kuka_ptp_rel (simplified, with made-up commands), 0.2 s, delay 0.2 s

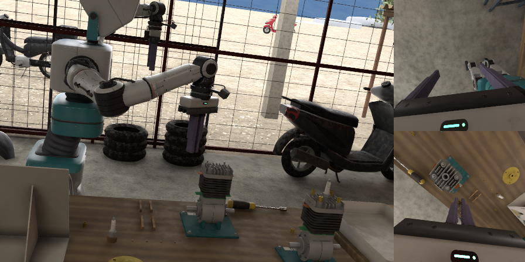R joints 78 73 -57 98 -90 112 -101, 420 -437 255, -1 1 -100, -82 -57 0, 9. L joints -8 127 40 111 -44 99 -139, 324 299 416, 0 0 -100, 0 -100 0, 128. Torso joints 393. Base. Camera 152 -1718 638, 20 95 -24, 98 -17 14

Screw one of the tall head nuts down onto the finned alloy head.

R: PTP_REL {A1 3.66, A2 -5.38, A3 -4.44, A4 -9.01, A5 -1.77, A6 -1.79, A7 -1.29}
R: GRIP(0.0)
L: PTP_REL {A1 -0.01, A2 -0.04, A3 -0.03, A4 0.13, A5 -0.05, A6 -0.09, A7 0.06}
